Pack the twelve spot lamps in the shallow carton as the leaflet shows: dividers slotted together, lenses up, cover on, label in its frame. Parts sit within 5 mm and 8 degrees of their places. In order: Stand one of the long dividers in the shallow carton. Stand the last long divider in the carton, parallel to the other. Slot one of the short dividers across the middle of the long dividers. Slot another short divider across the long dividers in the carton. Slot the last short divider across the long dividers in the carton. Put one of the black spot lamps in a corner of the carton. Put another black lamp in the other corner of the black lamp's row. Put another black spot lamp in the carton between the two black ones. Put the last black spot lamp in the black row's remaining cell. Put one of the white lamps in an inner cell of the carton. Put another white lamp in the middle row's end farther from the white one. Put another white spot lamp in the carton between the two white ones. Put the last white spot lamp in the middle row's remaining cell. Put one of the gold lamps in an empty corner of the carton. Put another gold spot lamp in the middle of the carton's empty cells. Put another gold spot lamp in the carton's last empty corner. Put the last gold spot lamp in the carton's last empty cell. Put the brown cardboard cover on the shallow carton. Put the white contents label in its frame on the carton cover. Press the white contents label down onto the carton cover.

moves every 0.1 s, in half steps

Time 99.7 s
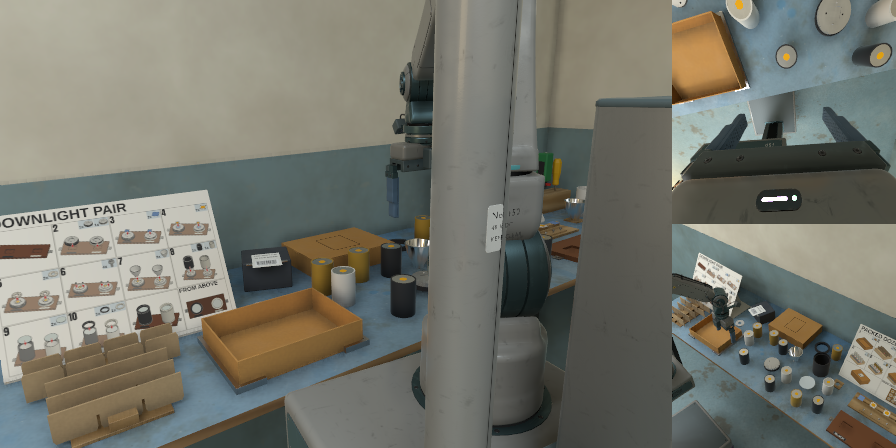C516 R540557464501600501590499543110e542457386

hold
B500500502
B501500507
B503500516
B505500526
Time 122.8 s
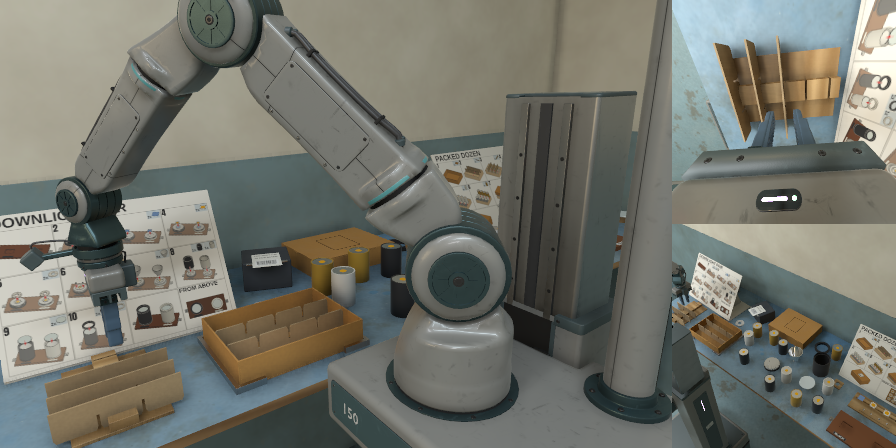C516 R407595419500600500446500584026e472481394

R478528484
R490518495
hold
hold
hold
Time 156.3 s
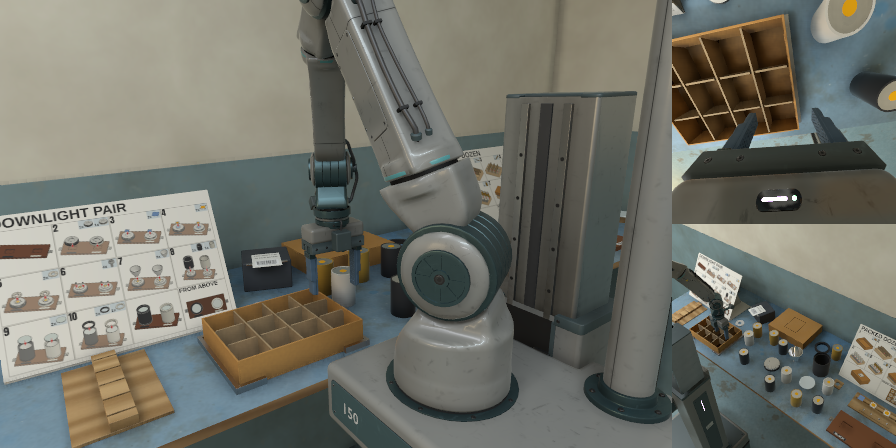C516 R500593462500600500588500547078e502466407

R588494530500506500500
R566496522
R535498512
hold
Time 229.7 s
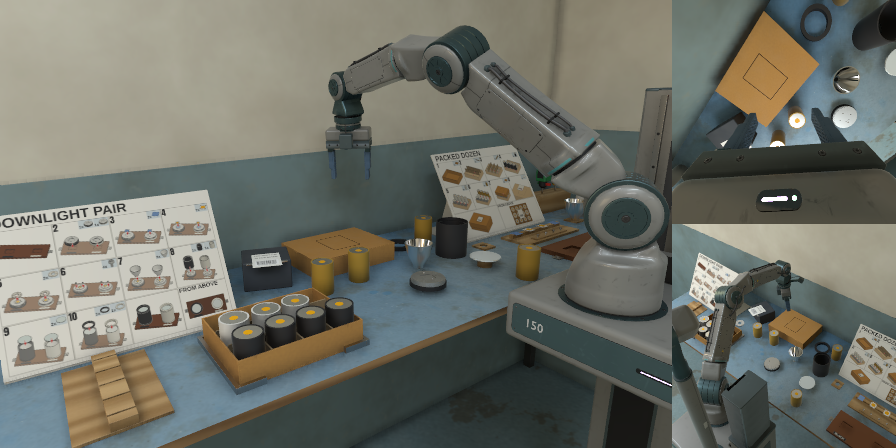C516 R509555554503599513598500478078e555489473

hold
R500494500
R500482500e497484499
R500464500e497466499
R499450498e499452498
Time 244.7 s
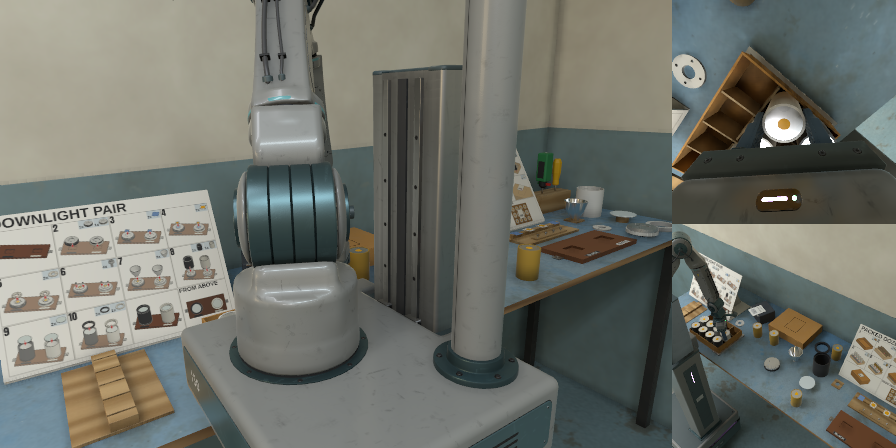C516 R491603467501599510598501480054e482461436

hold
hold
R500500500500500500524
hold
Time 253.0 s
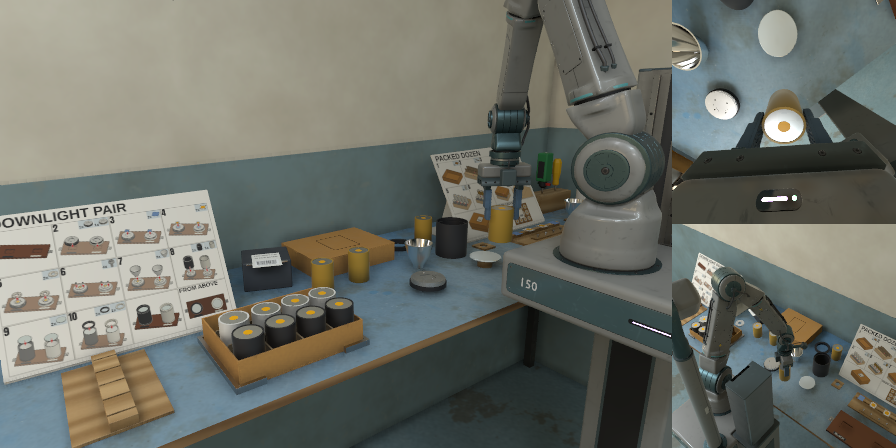C516 R595577520501600500600499494054e593446471

R392500460
R392502460
R392502460
R393502461
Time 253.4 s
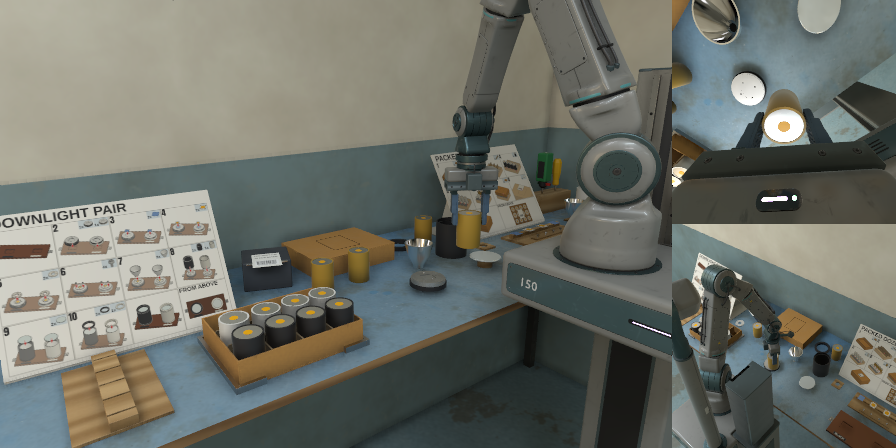C516 R573577512501600500600499494054e586446464

R391502462
R390502460
R390502460
R392502460
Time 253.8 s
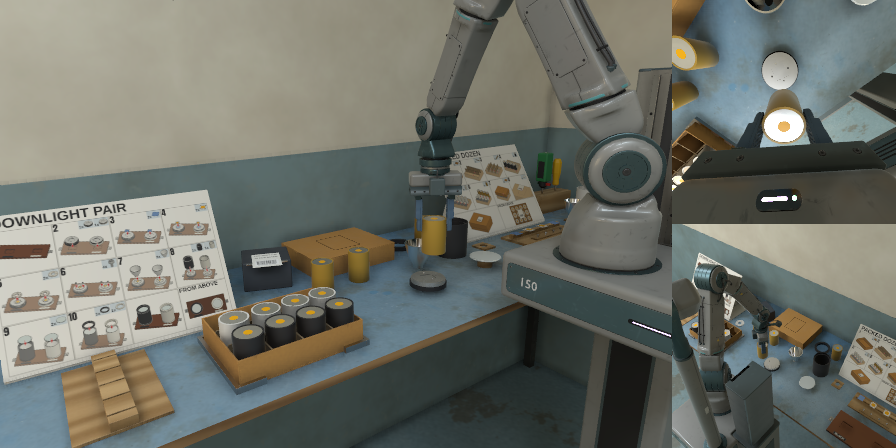C516 R551578504501600500600499494054e577449459

R393502461
R393502461500502500500
R390502460
R390502460
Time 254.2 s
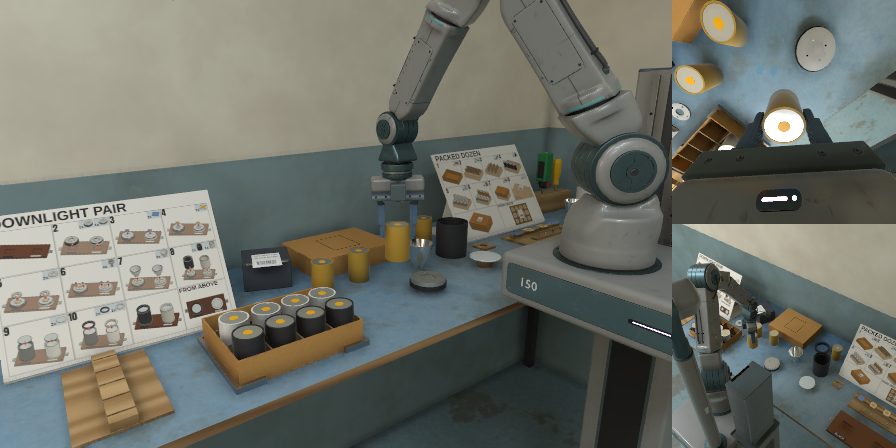C516 R529579496501600500600499493054e567453453

R390502460e456526481
R393502461e456528481
R393502461
R390502460
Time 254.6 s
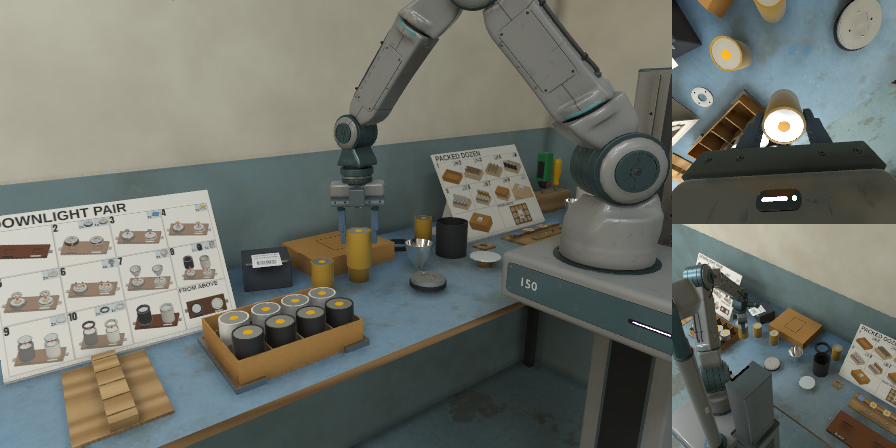C516 R507579489501600500600499493054e557459448

R390502460
R393502461
R405502466
R423500471
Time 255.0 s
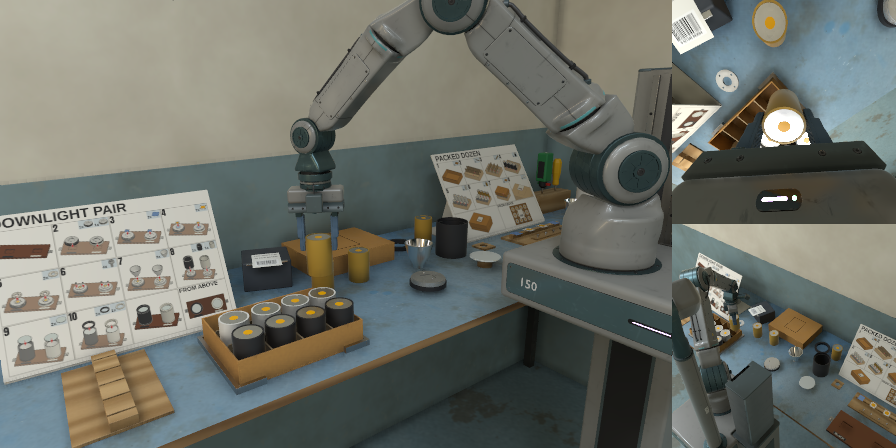C516 R487580481501600500600499493054e547468444

R450500483
R478498490
hold
R500498500
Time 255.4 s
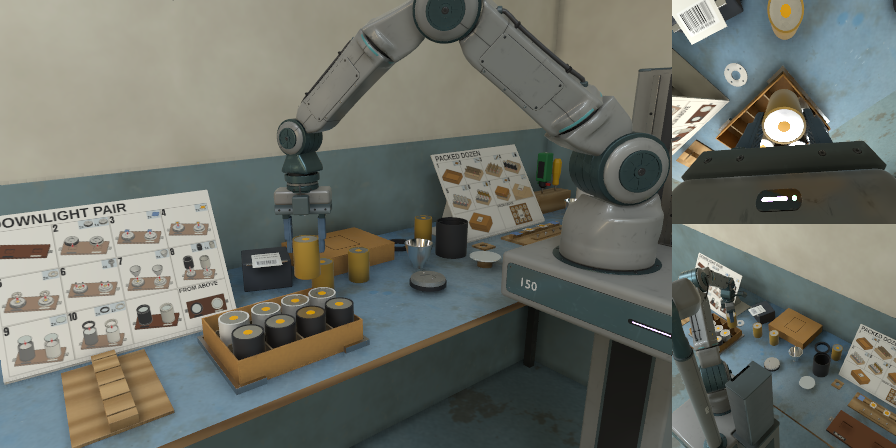C516 R482580479500600500600500493054e544471442

hold
R501504502
R499526503
R497552503501502502500
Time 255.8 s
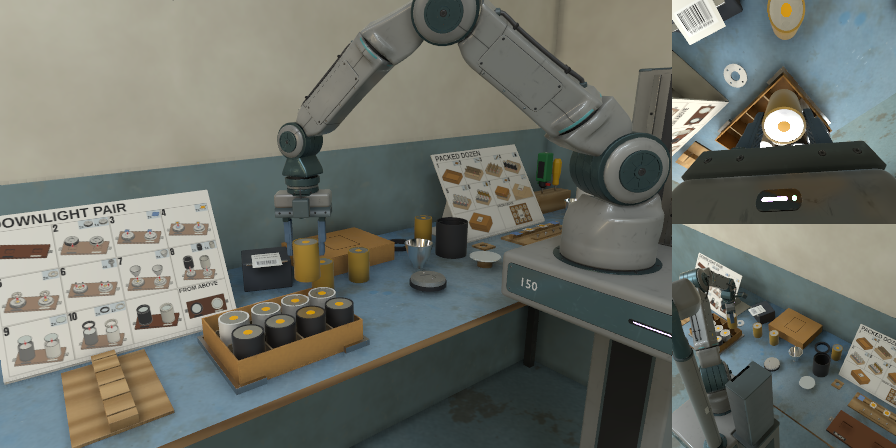C516 R482583480500600500600500493054e543472443

R496562501
R498552501
R500542500
R500542500
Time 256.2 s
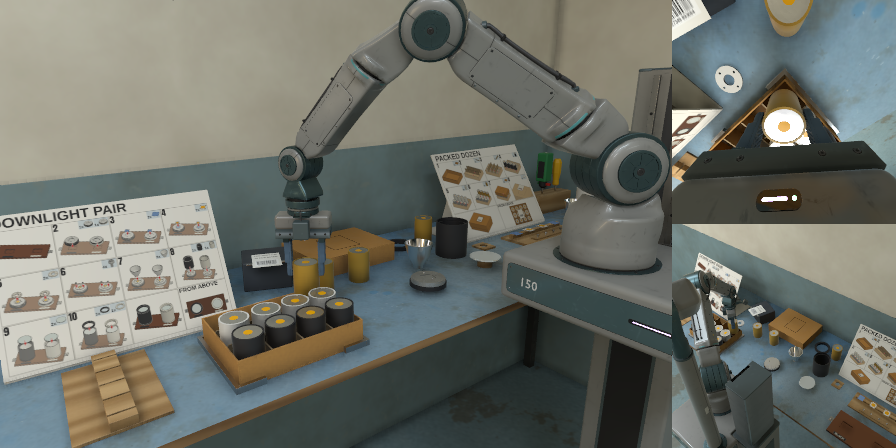C516 R482593480500600500600500492054e539477444

R500550500
R502552499
R502544499
R500528500
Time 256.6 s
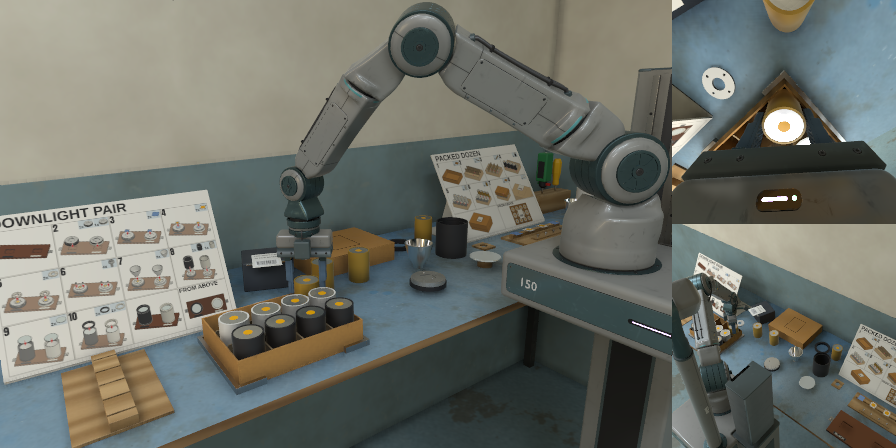C516 R482603480500600500600500492054e535483445

R501512502
hold
hold
hold
R500500500500500500524
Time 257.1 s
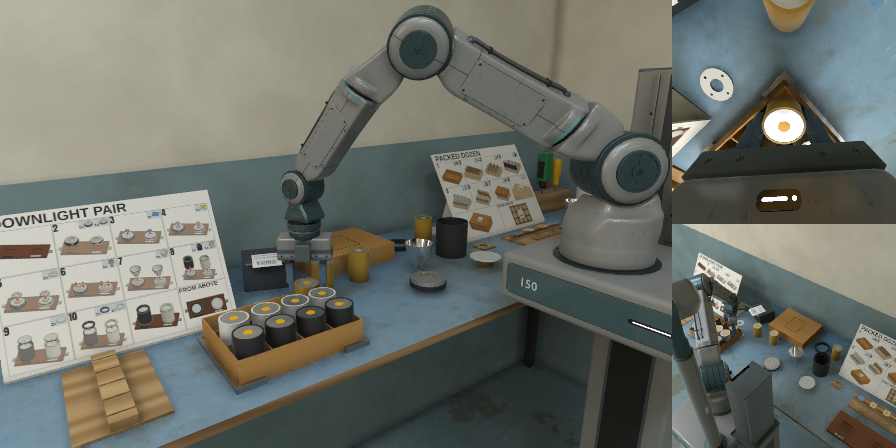C516 R482604480500600500600500492054e534484446

hold
hold
hold
R500496500
R500470500
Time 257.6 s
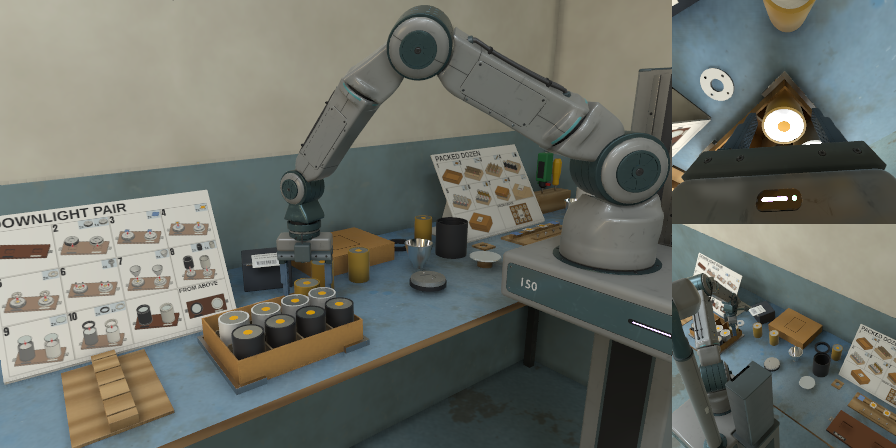C516 R482604480500600500600500492078e534484446

R501440502
R506422513
R518428528499498498500
R531454557499496498500
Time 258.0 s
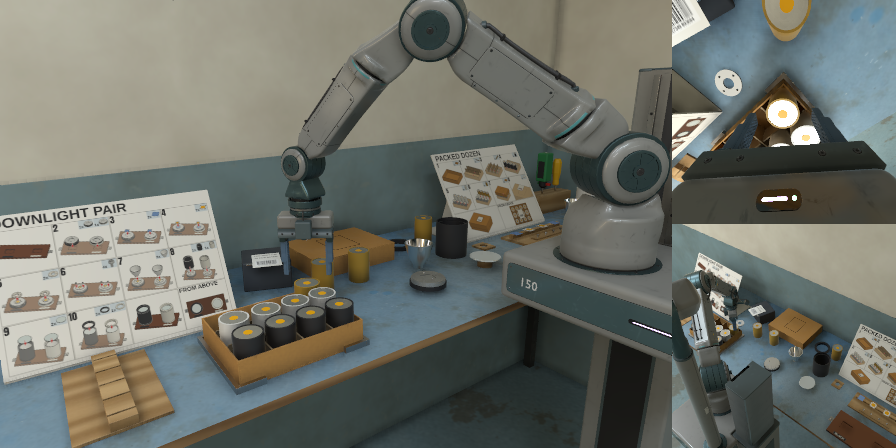C516 R483591482500600500600500493078e540476445

R546480582500494500500
R555496596500494500500
R557498597500494500500
R555496596500494500500
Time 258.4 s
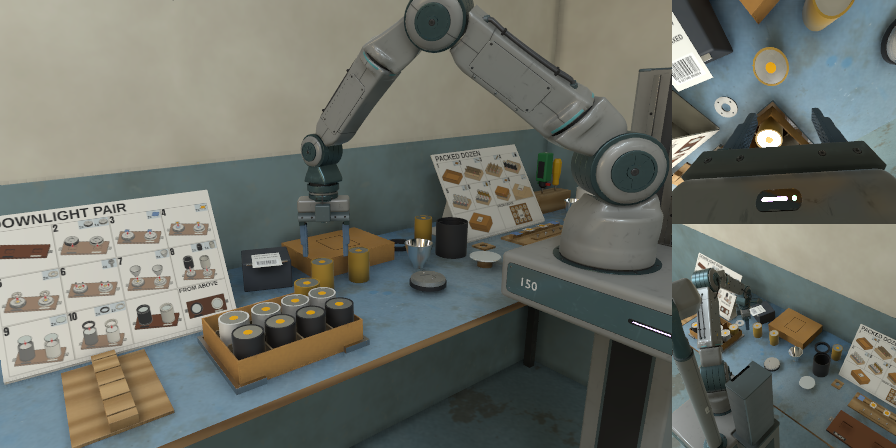C516 R493588500500600500600500497078e544473456

R555496598500494500500
R556498600500494500500
R555500598500494500500
R554500594500494500500
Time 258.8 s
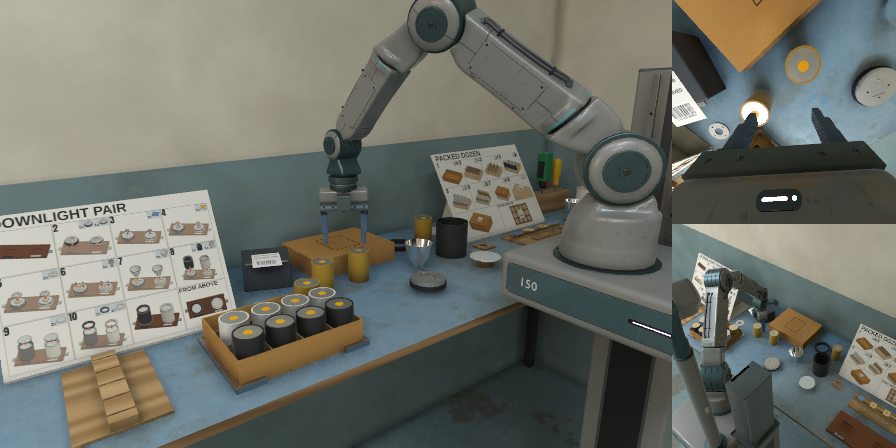C516 R504588519500600500600500501078e547473468

R549504585
R535516562500496500500
R520528536
R506524513
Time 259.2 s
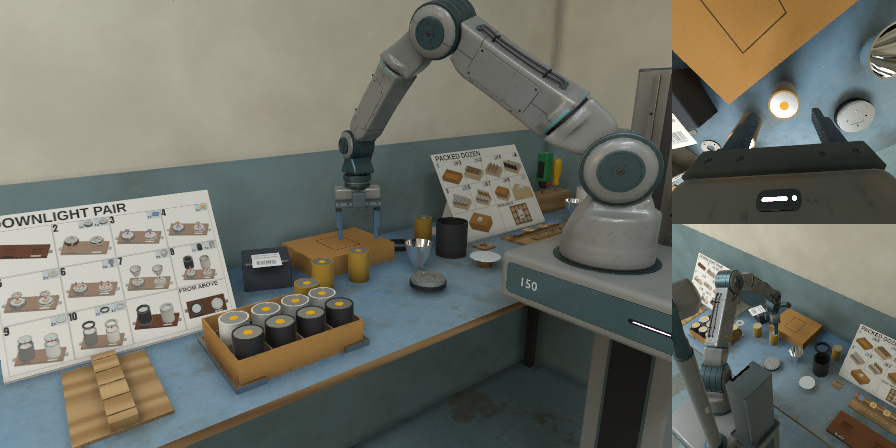C516 R512591533500600499600500504078e549475477

R501510504
hold
hold
R499530498
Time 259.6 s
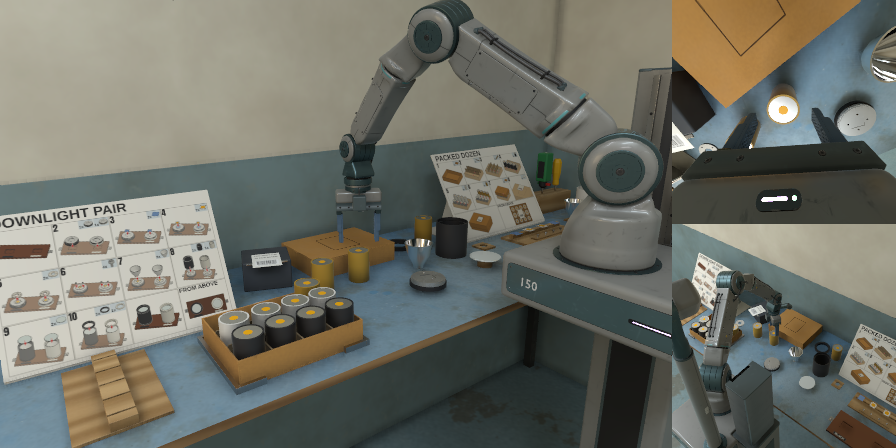C516 R512592533500600500600500504078e549476478

R499556498502500499500
R499566498
R498550501
R500528500
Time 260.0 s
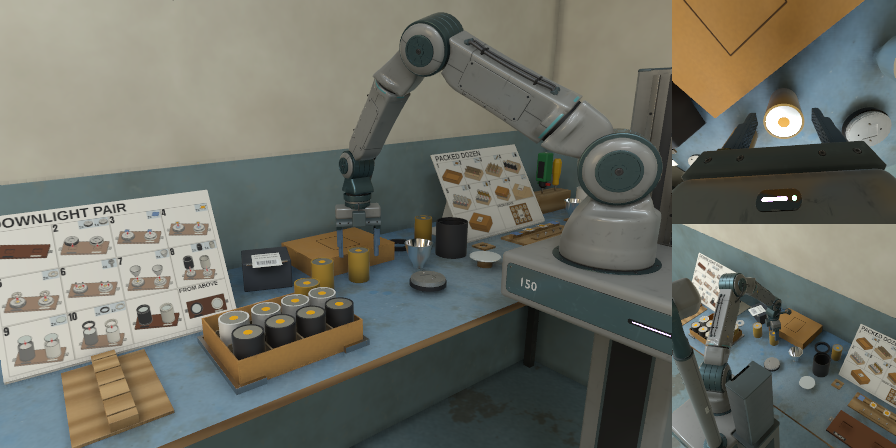C516 R512603533500600500600500504078e545482480

hold
hold
hold
R500500500500500500460
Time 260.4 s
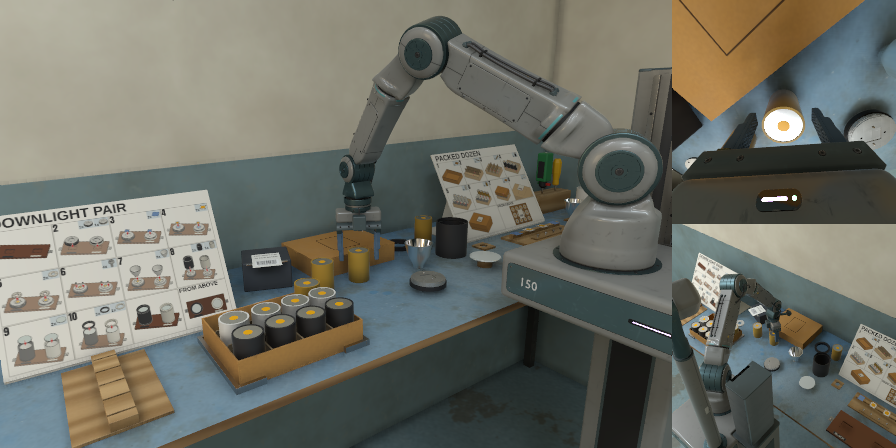C516 R512604533500600500600500504073e545483481

R500500500500500500460
R500500500500500500460
R500500500500500500490
R499482498500500500490
R499450498500500500490
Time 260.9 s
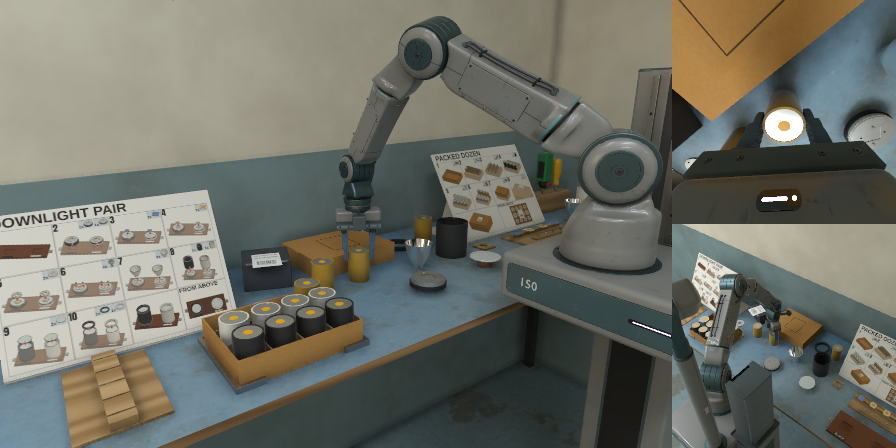C516 R512604533500600500600500504054e545483480

R494416494
R487396485
R472398467500498500500
R457412445500496500500
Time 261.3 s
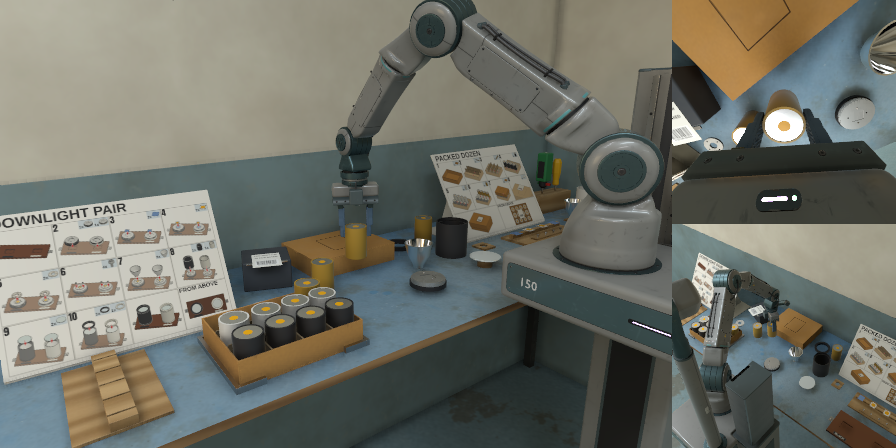C516 R509585530500600501600500505054e550473473

R442438426500496500500
R433464417500494500500
R428486410
R428498408500494500500
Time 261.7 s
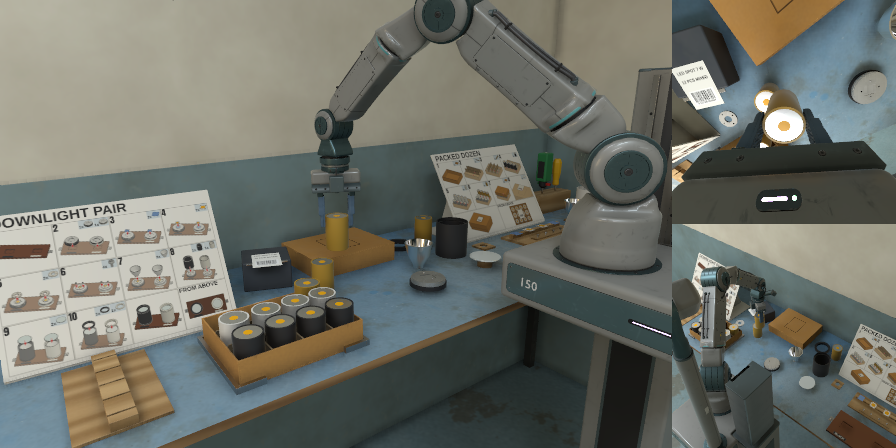C516 R497577514500600501600500508054e549469462

R427502406500494500500
R427504406498494501500
R425504407498494501500
R426504409500494500500
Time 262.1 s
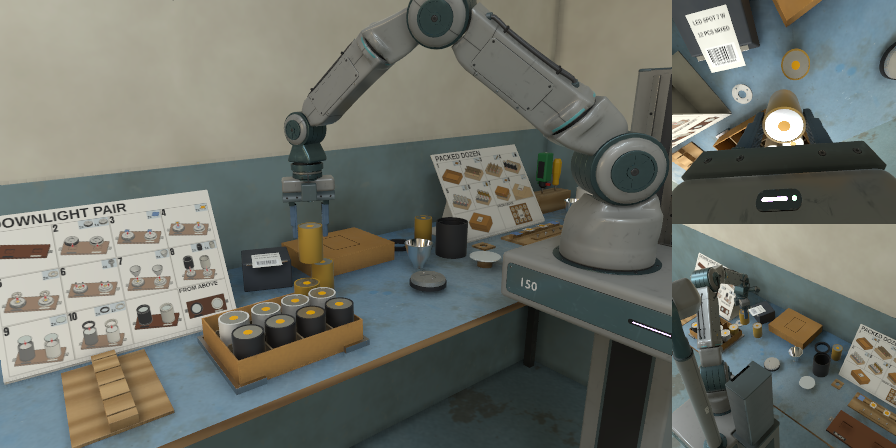C516 R482577496500600500599500512054e543472453

R428504408500494500500
R428504408500494500500
R428504408
R425504407501494502500
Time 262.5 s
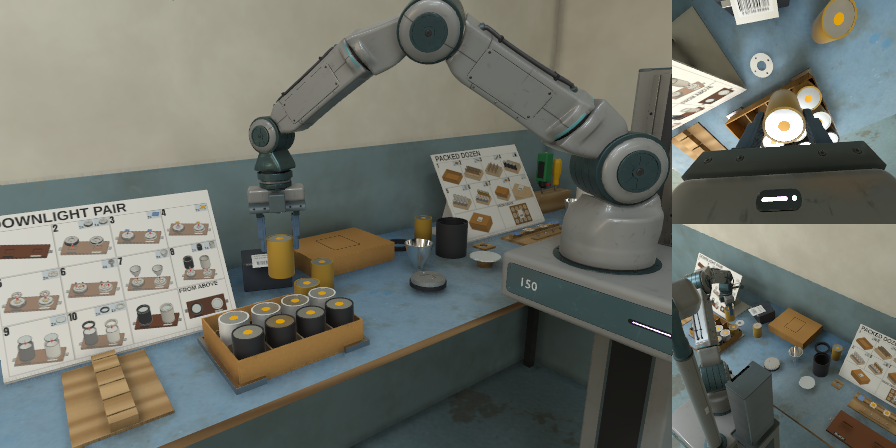C516 R467578477501600500599499515054e537479444

R433504417
R448502433500496500500
R467502458498498501500
R485500480
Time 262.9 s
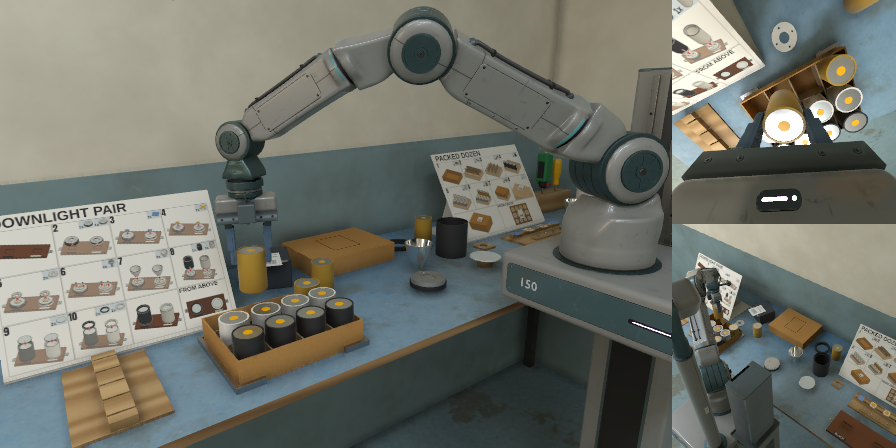C516 R456579463500600501598500518054e533486438

hold
R501498502
hold
R500504500
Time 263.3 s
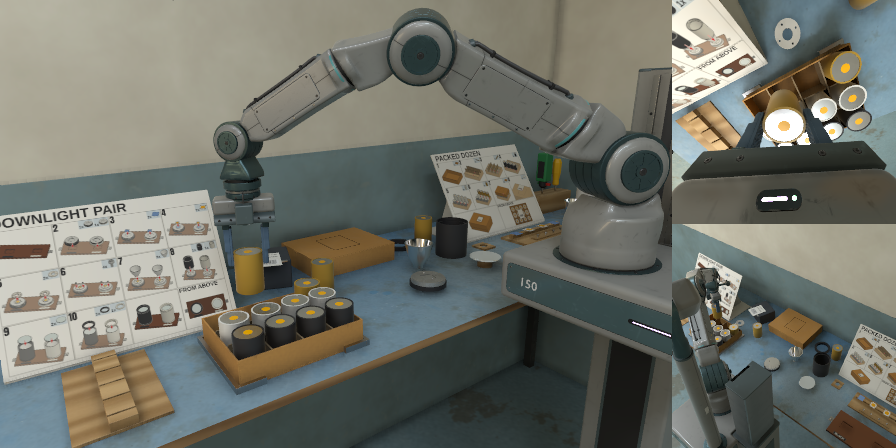C516 R455579463500600500598500518054e533486438

R501526502502500499500
R501550504
R499560504
R501550504
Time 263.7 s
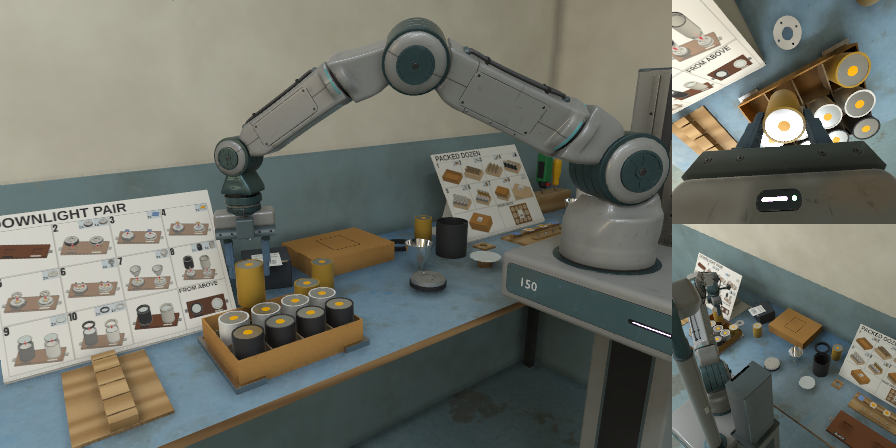C516 R455587463500600501598500518054e531490439

R501542502500498500500
R502542499
R499550498
R502552499
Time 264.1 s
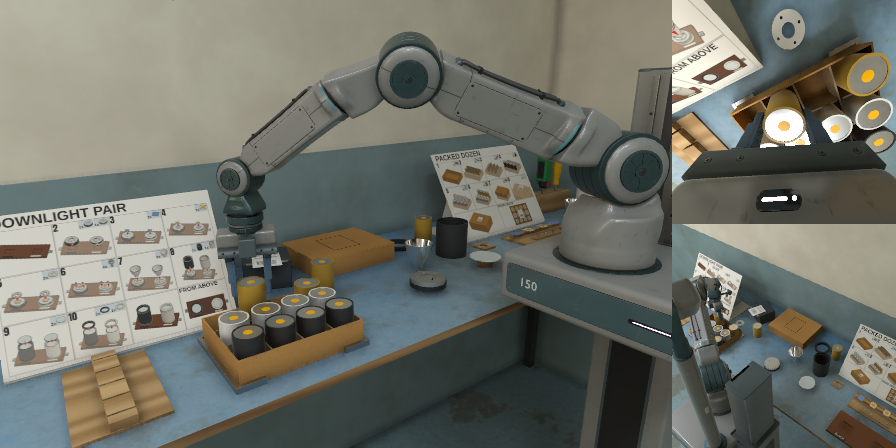C516 R455596464500600501598500519054e528495439

R500542500
R500528500
R500512500
hold
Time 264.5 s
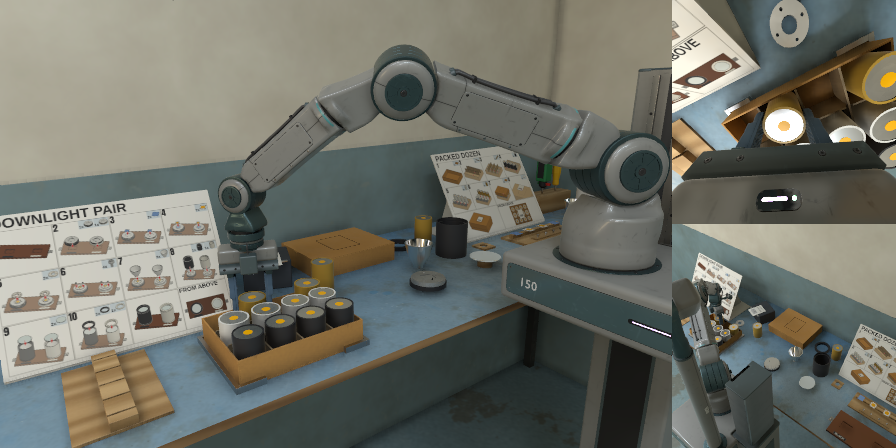C516 R455603463500600501598500519054e527499439

hold
R500500500500500500524
R500500500
hold
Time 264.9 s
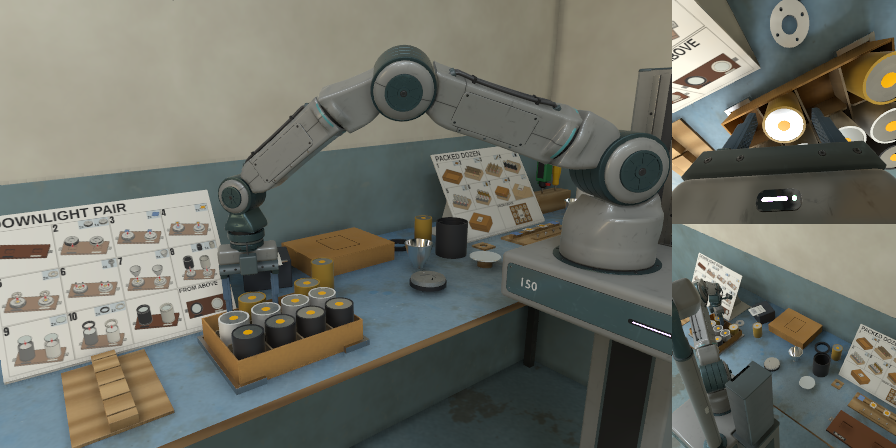C516 R455603463500600501598500519078e527499439

hold
R500494500
R500470500
R503440501
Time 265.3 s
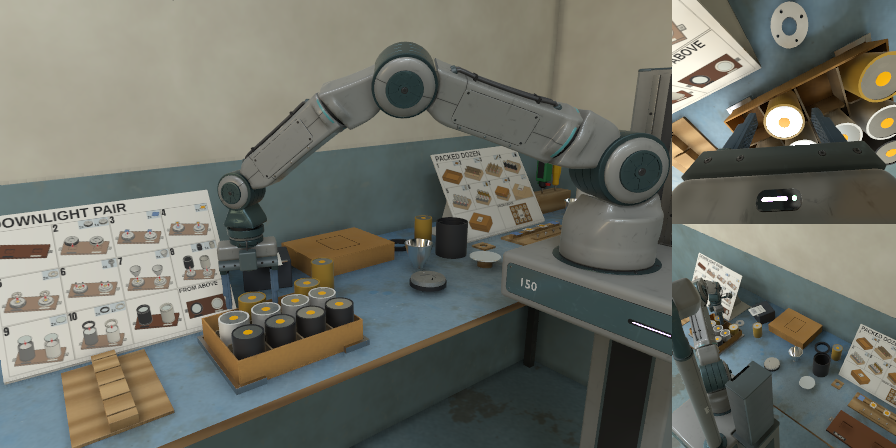C516 R455599464500600501598500519078e527498439

R508424512500504500500
R519430527500506500500
R535454554500510500500
R551480578499514498500
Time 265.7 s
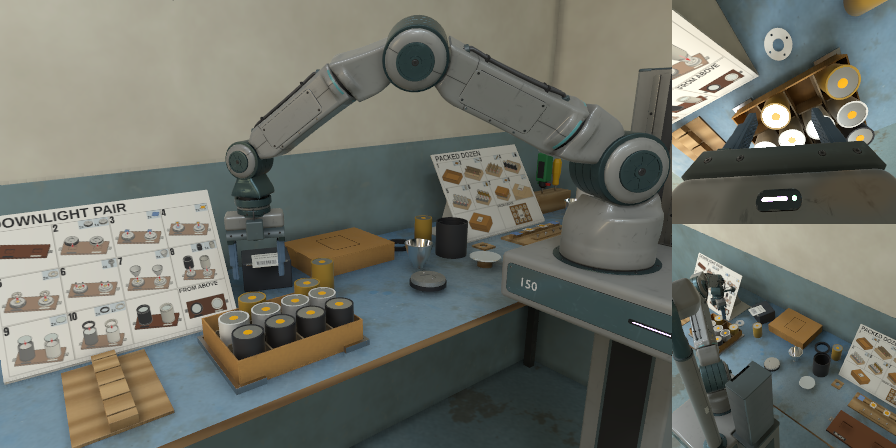C516 R460588471500600501599500514078e532488441

R560496592499518498500
R563500595500518500500
R562498593500518500500
R564498593500518500500
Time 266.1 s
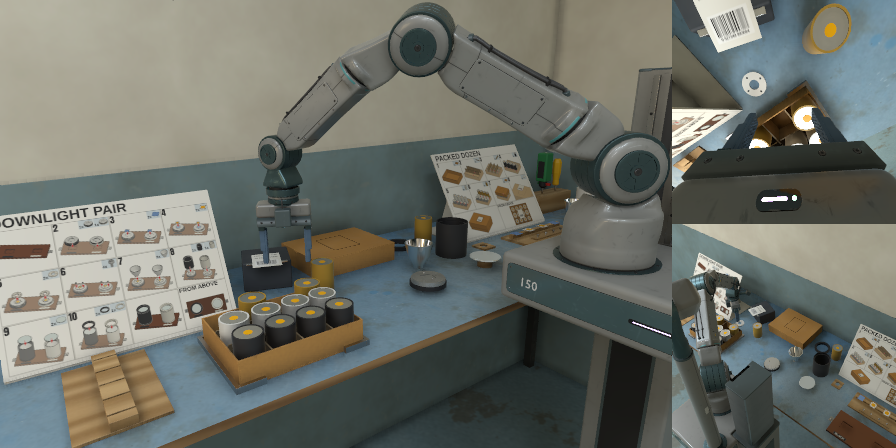C516 R473587489500600500600500502078e535482449

R562500593500520500500
R562502593500518500500
R559500590500518500500
R555504583500516500500
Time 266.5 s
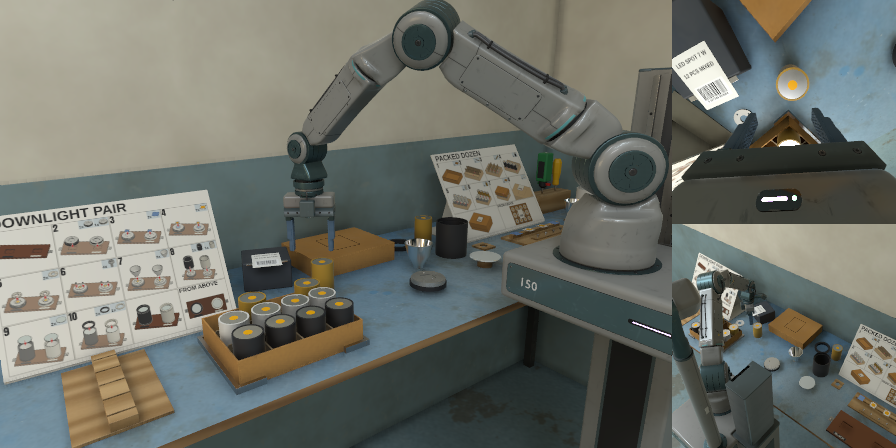C516 R485588508500600500599500489078e539479458

R538518559500512500500
R524530534
R508524512
hold
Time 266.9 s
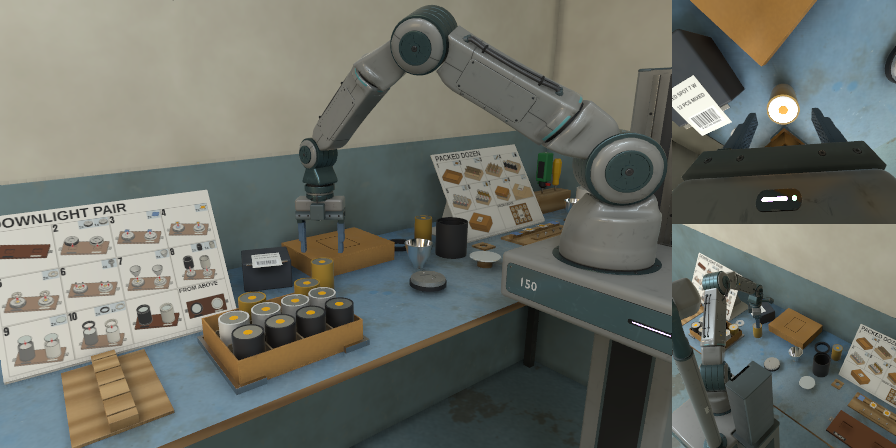C516 R489592514500600500599500485078e539481464

R500500500500502500500
hold
hold
R498520501
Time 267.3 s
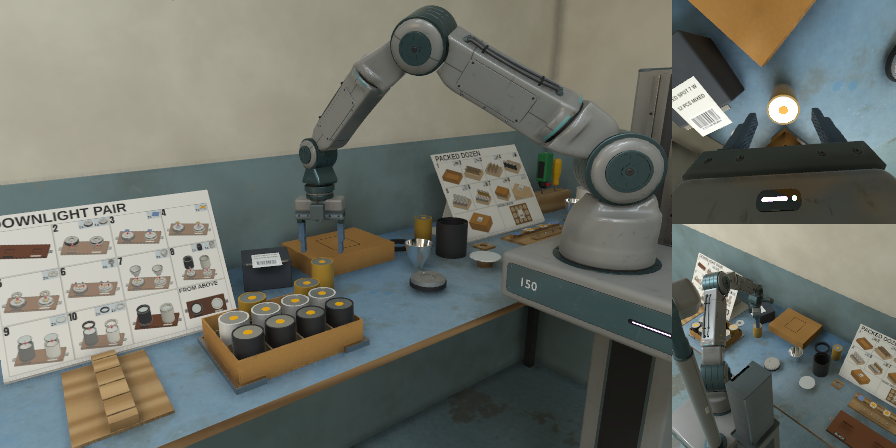C516 R489592514500600500599500484078e539481464

R497540499
R497554499
R498550501
R500540500
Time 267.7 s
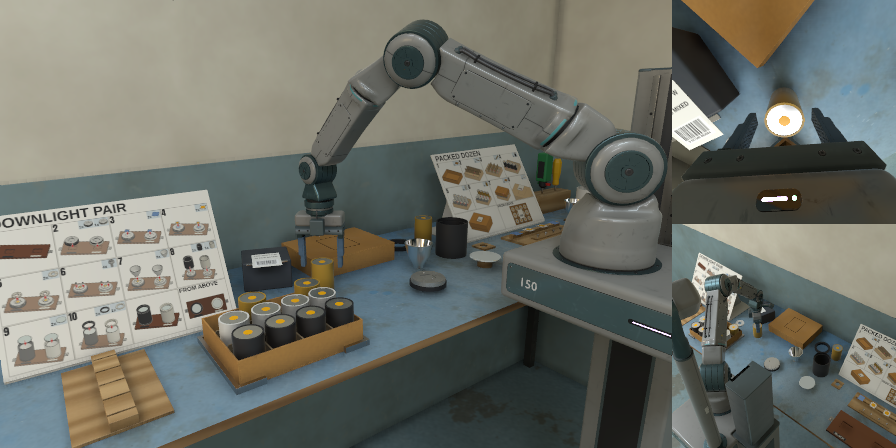C516 R489602514500600500599500485078e536487466

R500530500
R500516500
hold
hold
hold
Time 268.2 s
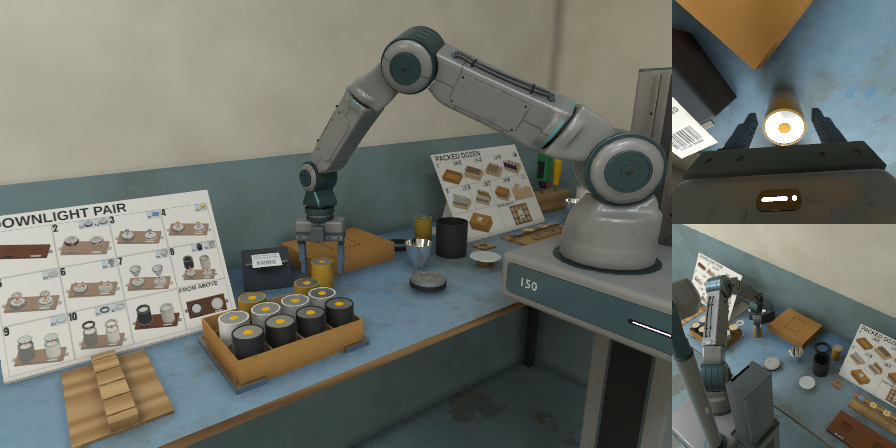C516 R489605514500600500599500485078e535489466

R500500500500500500460
R500500500500500500460
R500500500500500500460
R500500500500500500490
R500496500500500500490
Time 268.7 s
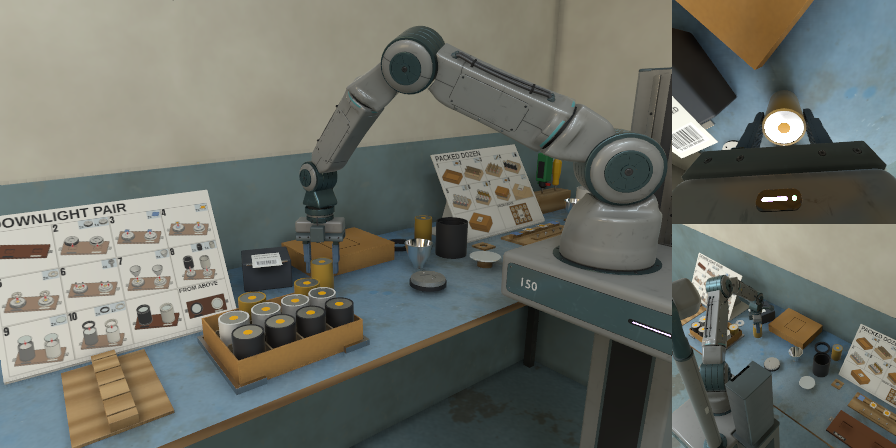C516 R489605514500600500599500485054e535489466

R499468498500500500490
R499436496
R492406490
R484396478
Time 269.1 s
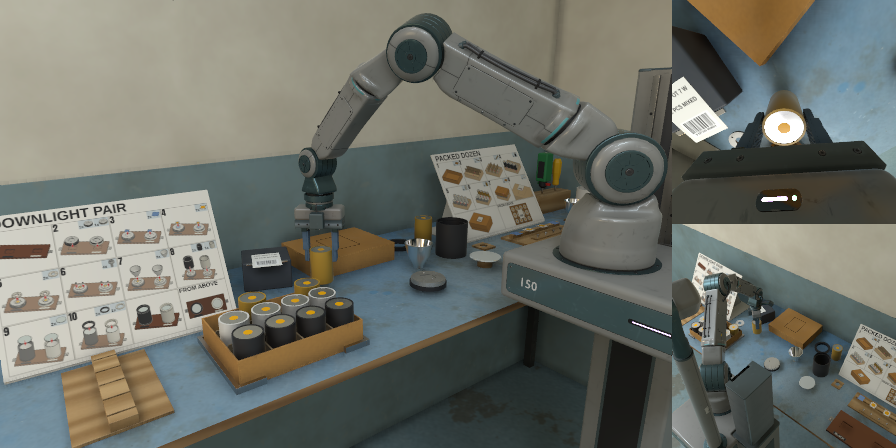C516 R488595514500600500599500484054e538483464

R465404459
R453422440499502498500
R441450423
R432472415500502500500
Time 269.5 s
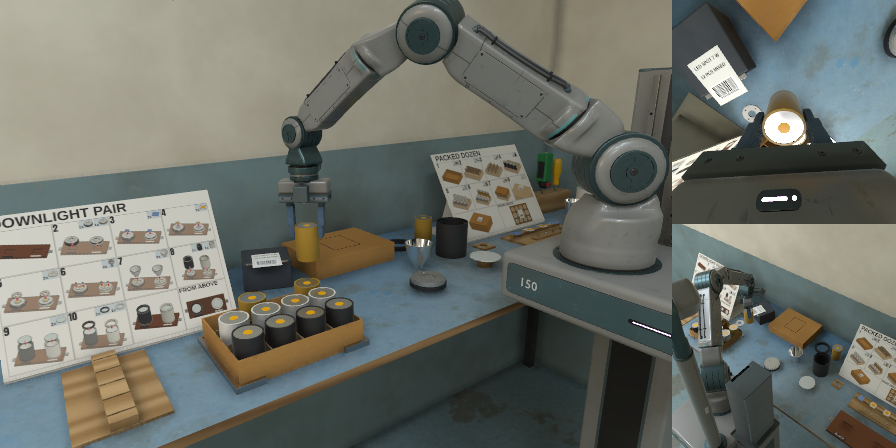C516 R480578503501600500599499483054e540477455

R430492409500502500500
R428500410
R430506409500502500500
R430504409
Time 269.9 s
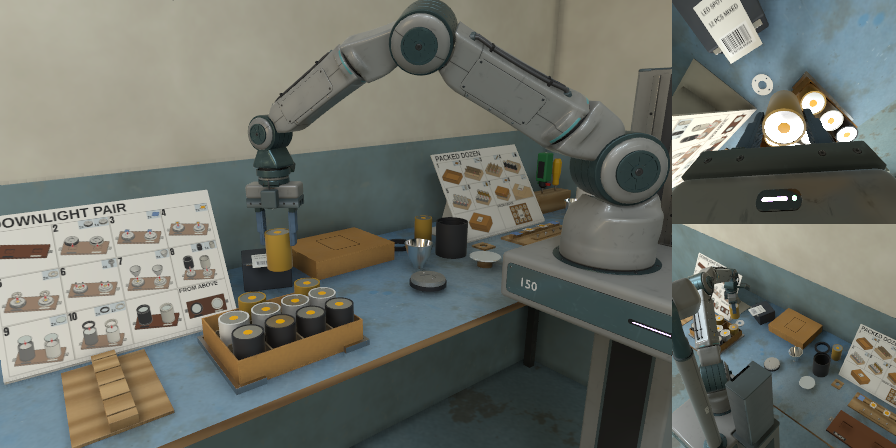C516 R466578485501600500598499482054e535482446

R430504407500502500500
R430504407500502500500
R428506410
R432506413501502502500
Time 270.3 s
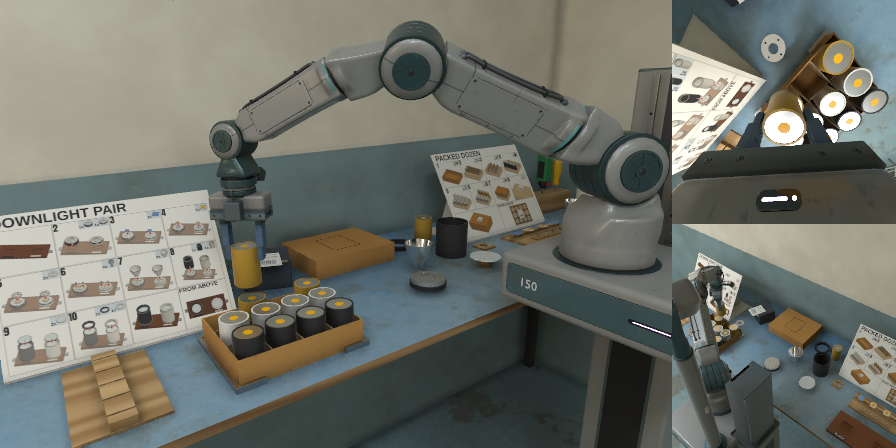C516 R451579467501600500598499481054e530492439

R444504426
R459502446498502501500
R478500471498502501500
hold
